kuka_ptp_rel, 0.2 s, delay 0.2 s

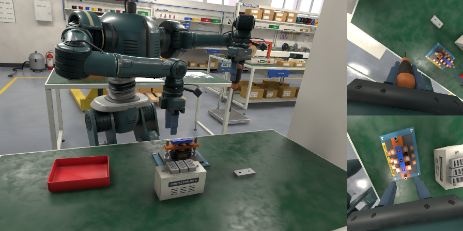R joints 82 27 -92 108 -99 86 12, 398 -59 140, 1 1 -100, 94 -35 0, 46. L joints 95 57 -78 111 -82 104 58, 417 256 300, 0 0 -100, 6 -100 0, 29. Torso joints 457. Base. Camera 960 -567 470, -69 63 -35, 65 75 8

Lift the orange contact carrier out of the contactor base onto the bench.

R: PTP_REL {A1 -2.31, A2 -0.31, A3 -1.61, A4 -1.23, A5 -2.68, A6 -2.07, A7 -0.35}
L: GRIP(0.8)
